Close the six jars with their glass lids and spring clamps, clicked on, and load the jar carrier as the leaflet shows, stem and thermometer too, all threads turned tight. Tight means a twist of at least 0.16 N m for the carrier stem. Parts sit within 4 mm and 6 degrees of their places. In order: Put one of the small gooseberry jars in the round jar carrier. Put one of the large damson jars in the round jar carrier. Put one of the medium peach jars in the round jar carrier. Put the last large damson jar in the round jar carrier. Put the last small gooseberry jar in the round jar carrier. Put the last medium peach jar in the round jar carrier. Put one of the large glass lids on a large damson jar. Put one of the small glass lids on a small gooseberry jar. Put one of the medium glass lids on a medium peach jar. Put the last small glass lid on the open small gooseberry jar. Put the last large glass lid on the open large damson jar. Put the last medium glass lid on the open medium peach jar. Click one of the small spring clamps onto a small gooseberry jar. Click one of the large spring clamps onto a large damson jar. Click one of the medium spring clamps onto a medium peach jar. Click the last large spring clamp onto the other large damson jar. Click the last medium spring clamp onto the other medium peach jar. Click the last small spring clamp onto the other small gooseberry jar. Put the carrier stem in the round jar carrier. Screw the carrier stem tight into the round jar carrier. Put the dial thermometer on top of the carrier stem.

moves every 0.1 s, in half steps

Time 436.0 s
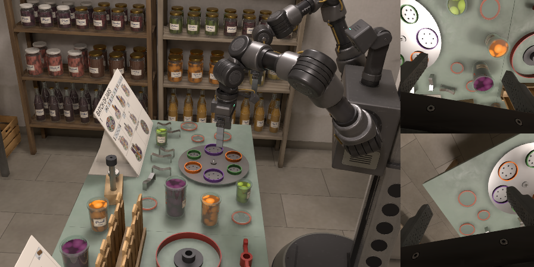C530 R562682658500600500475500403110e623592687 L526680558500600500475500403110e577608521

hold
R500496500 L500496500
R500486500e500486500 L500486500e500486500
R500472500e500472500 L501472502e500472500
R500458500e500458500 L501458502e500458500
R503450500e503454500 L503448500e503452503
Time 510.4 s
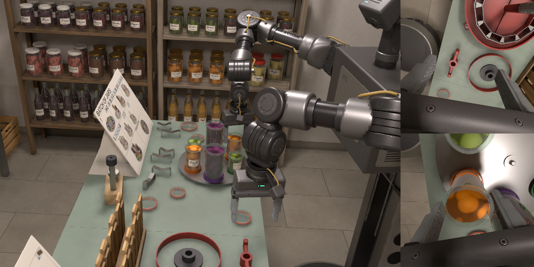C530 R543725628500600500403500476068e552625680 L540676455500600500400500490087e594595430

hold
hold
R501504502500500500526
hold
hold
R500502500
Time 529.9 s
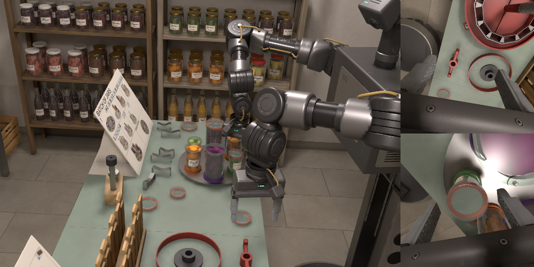C530 R542726605500600500407500536084e541629659 L540676455500600500400500490087e594596430

R500498500
R500486497
R499464496
R500440487
R503424476
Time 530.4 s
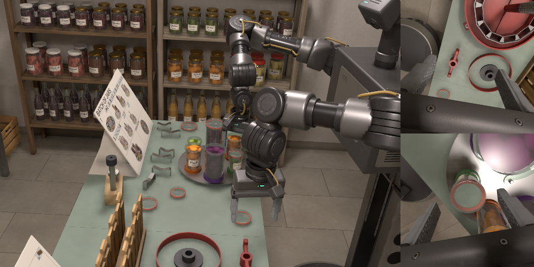C530 R542718604500600500407500536084e542624659 L540676455500600500400500490087e594595430

R503428455
R502450432e491456434
R503478405e483474404
R501498382
R502520371
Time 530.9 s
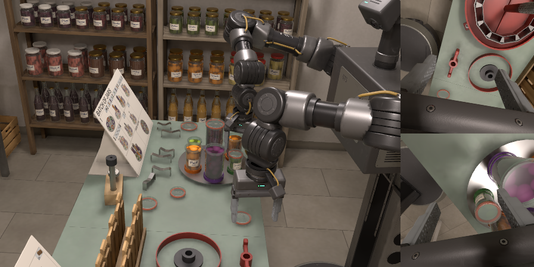C530 R543710582500600500407500536084e539616641 L540676455500600500400500490087e594596430

R502544374
R503562378
R503570381
R504570385
R502568390
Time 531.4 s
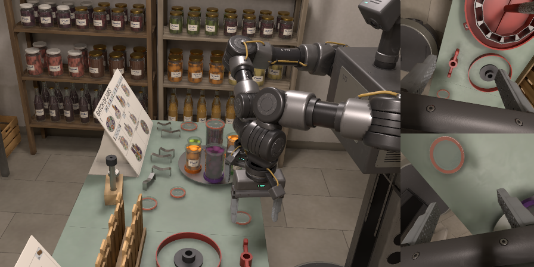C530 R544725552501600501407500536084e538628609 L540676455500600500400500491087e594596430

R502560401
R500550421
R501534449
R500518476
R498506491
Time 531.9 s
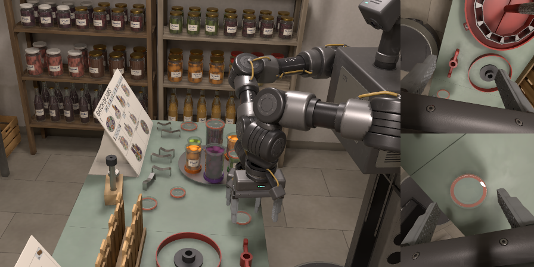C530 R544734537500600500407500536084e542638592 L540676455500600500400500491087e594596430

hold
hold
hold
R501516504
R502534509
R504546510
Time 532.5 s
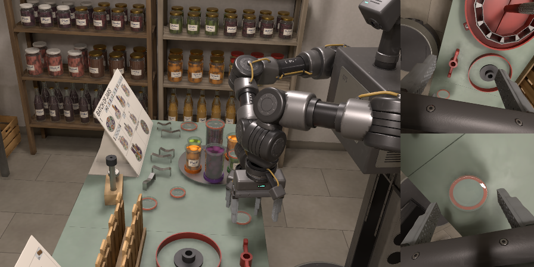C530 R544738538500600500407500536084e542640592 L540676455500600500400500490087e594596430

R504546510e500528494
R502540506
R500528503
R500514500
hold
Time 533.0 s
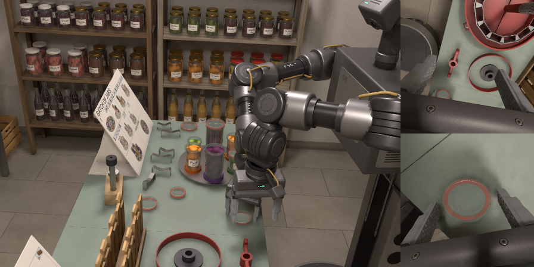C530 R544746539500600500407500536084e543645591 L540676455500600500400500490087e594596430

hold
hold
R501500502501500502460
R501500502501500502460
R500500500500500500460
R500500500500500500460
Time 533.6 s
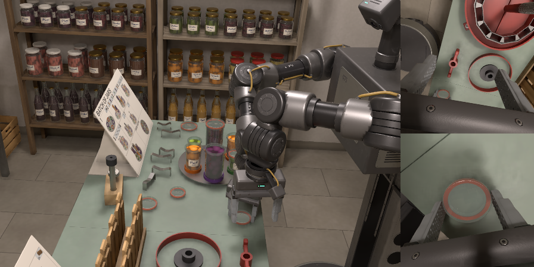C530 R544746539500600500407499536067e543645591 L540676455500600500400500490087e594596430

R500500500500500500490
R500500500500500500490
R500488506500500500490
R500470516500498500500
R500448537500492500500
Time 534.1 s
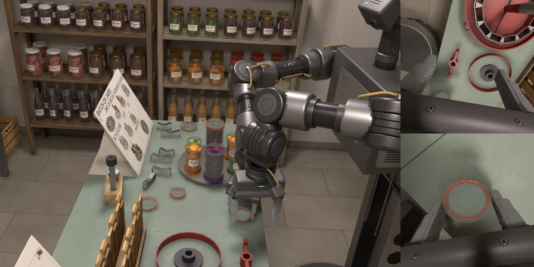C530 R544743541499600500406499535067e542644592 L540676455500600500400500491087e594596430

R500432564500486500500
R498422589500482500500
R498420605500480497500
R499418612500480497500
R499418612502478499500
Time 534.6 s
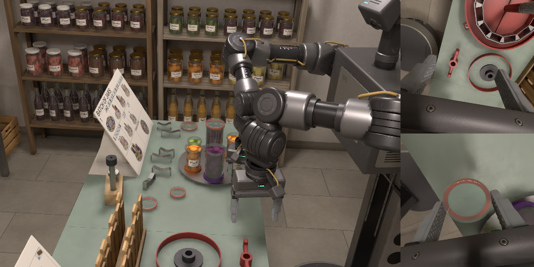C530 R544723564499600500402499520067e537628615 L540676455500600500400500491087e594596430

R500420613502478499500e506422611
R499422615502478499500
R498434620502476499500
R499450628502474499500
R499466633502474499500
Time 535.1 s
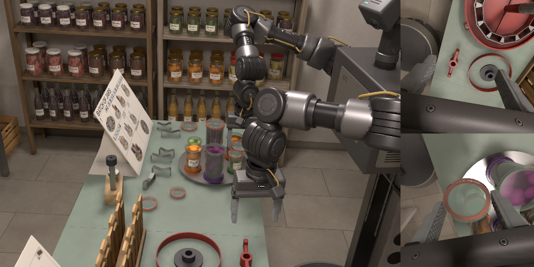C530 R544707594499600500400499499067e541612645 L540676455500600500400500490087e594596430

R499474636502474499500
R497480635502474499500e554488633
R498484623500476500500e561492622
R500496603500480500500
R500512574500486500500
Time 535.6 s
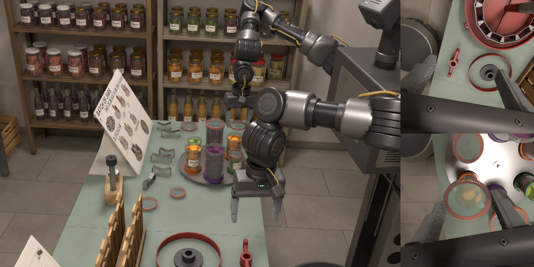C530 R543704624500600500402500479067e554610677 L540676455500600500400500491087e594596430

R498520544503492500500
R499516520503496500500
R500506506
hold
hold
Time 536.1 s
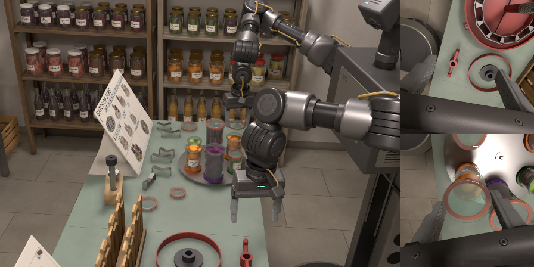C530 R543707628500600501403500476067e556613681 L540676455500600500400500490087e594596430

R500500500
hold
hold
hold
R500518500
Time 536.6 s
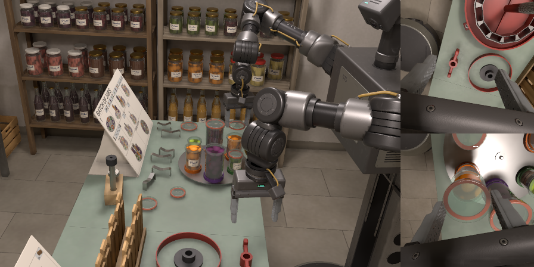C530 R543707628499600501403500476067e556613681 L540676455500600500400500491087e594596430

R498540501
R497552503
R497548503
R501538502
R503528500
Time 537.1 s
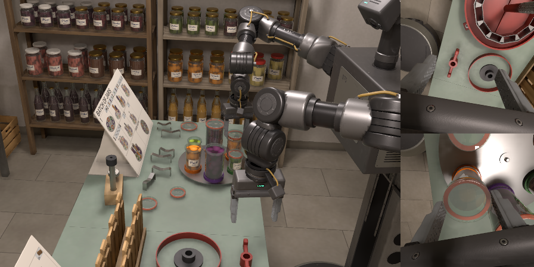C530 R543718628500600501403500476067e553621680 L540676455500600500400500491087e594596430

R500514500
hold
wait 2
R500502500500500500510
hold
hold
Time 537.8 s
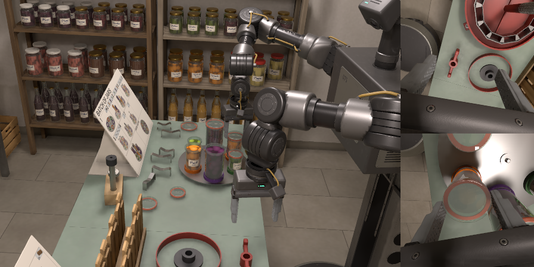C530 R543719628499600501403499476069e553622681 L540676455500600500400500490087e594596430

hold
hold
hold
R502488499
R500468494e503472495
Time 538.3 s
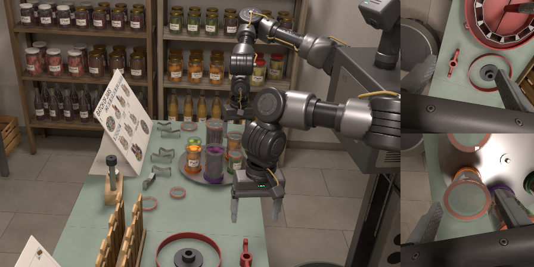C530 R543718628499600501403499476077e553622680 L540676455500600500400500490087e594596430

R499454480499502498500e500460484
R497452457499504498500
R497460429499506498500
R496468403500508500500
R494478383500508500500
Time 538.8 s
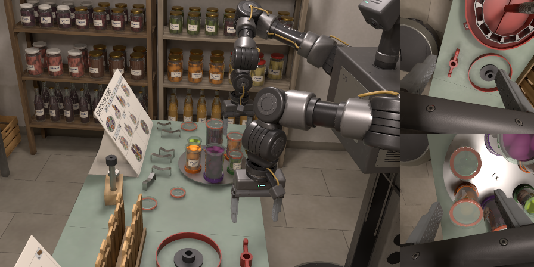C530 R542708612500600500402500481077e549613669 L540676455500600500400500490087e594596430

R494488373500510500500
R495496375499510498500e463492378
R495500388499510498500
R497502410500506500500
R498504436500504500500
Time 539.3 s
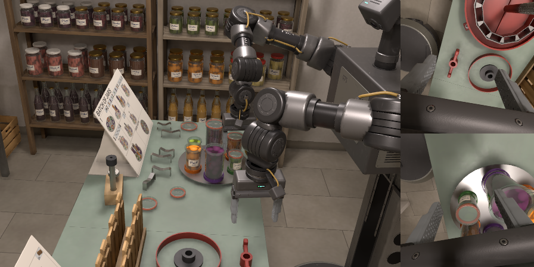C530 R540708585501600500401501488077e540612641 L540676455500600500400500490087e594596430

R499504462
R500504484498502501500
hold
R500500503
hold
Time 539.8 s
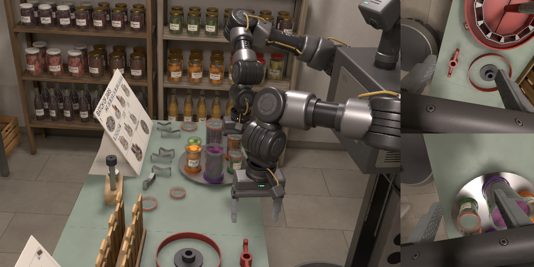C530 R540708581500600500401500489077e539613636 L540676455500600500400500491087e594596430

hold
hold
B504500497
B514500488
B528499476
L490504504 B542499464
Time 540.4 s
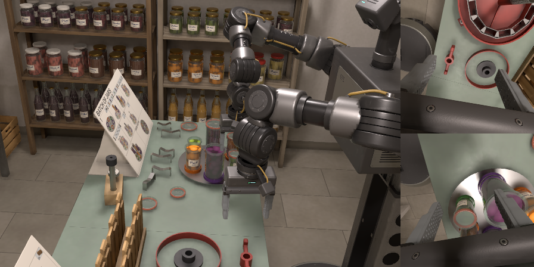C530 R536707585499600500400499493077e536613640 L532675458500600500400500494087e584596431

B552498457
R493504504 L488504505 B557498452
B558497451
B554498455
B546498462
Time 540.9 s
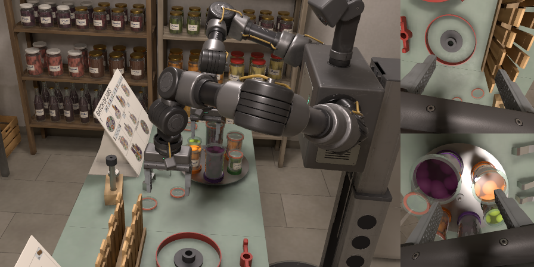C530 R510708605500600500401500510077e521613659 L483676481501600500401501512087e532596445

B534499472
B520499484
R506496495 L510494494
hold
hold
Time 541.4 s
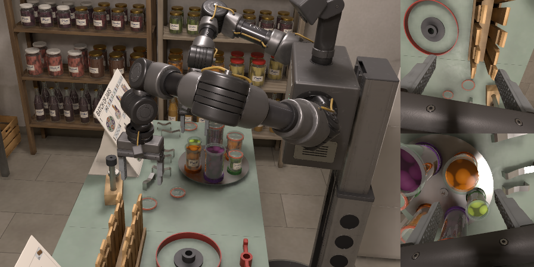C530 R503708612500600500401500516077e517613665 L470676490501600500401501517087e516596451

hold
hold
R490506479500502500497
R484506451500504500500
R475510416500506500500
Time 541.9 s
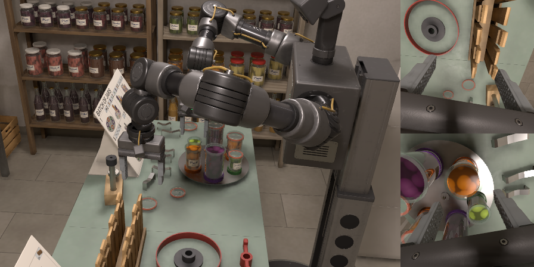C530 R502709608500600500401500517074e515614661 L470676490500600500401501517087e516596451

R465522393500510500500
R462548385500510500500
R463570390500510500500
R466586397498510501500
R469588406498508501500
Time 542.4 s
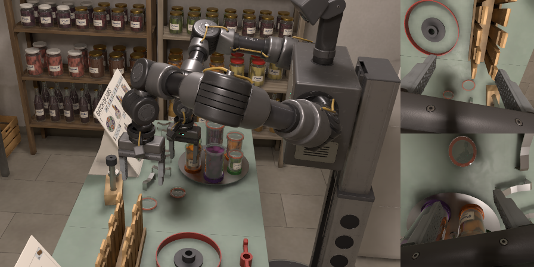C530 R493722581501600500403501525074e508626634 L470676490500600500401500517087e516596451

R476576423500506503500
R482558442500504503500
R488534468
R494516487498502501500
hold
